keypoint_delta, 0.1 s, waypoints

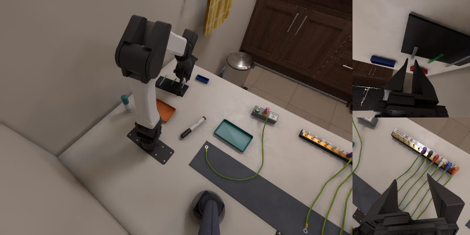R 586 512 126, -8 84 54, 99 1 12, 75. L 41 610 610, 17 87 46, -94 0 35, 17. Camera 632, 0 84 54, 100 0 0

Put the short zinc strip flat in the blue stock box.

L500509500500499500500499500
